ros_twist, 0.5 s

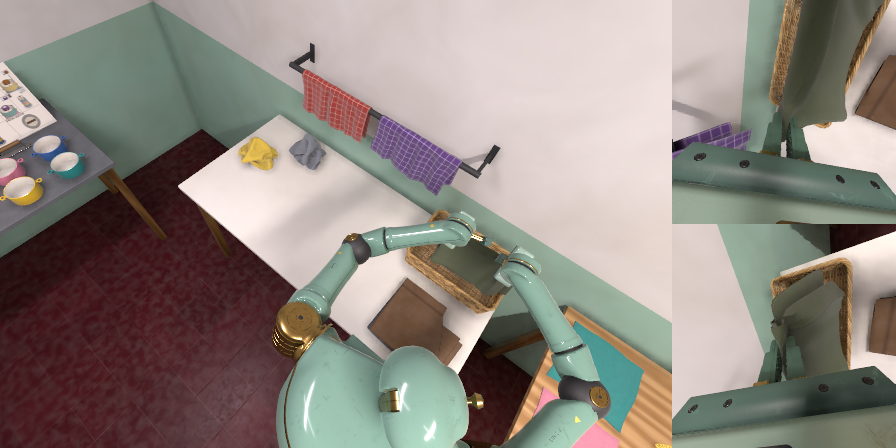R 640 -95 377, 61 0 -79, -79 0 -61, 8. L 638 87 372, 59 1 -80, -80 0 -59, 8. Base. Camera -61 89 1288, 42 29 -86, 64 -77 6

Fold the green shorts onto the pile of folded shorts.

right_twist: {linear: {x: 0.033, y: 0.000, z: -0.058}, angular: {x: 0.00, y: -0.11, z: -0.01}}
right_gripper: {position: 0.005}
left_twist: {linear: {x: 0.030, y: -0.002, z: -0.060}, angular: {x: 0.00, y: -0.13, z: 0.00}}
left_gripper: {position: 0.004}
cmd_vel: {linear: {x: 0.000, y: 0.000}, angular: {z: 0.000}}
